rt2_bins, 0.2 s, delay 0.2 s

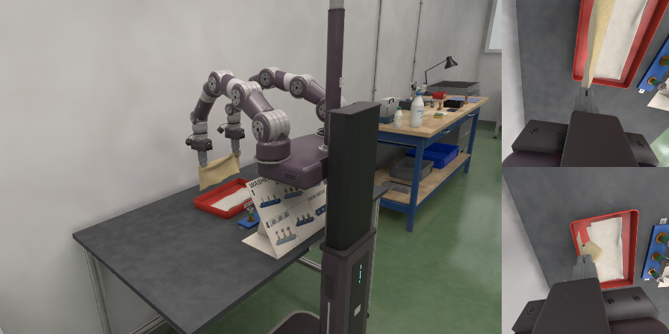R 579 -119 221, 0 -1 -100, -100 -9 0, 2. L 559 111 220, -1 0 -100, -100 -9 1, 2. Base. Camera -695 1052 761, 66 -67 -34, -72 -70 -4

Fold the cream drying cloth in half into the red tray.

0 128 128 128 128 128 128 246 128 128 128 128 128 128 247 128 128 128
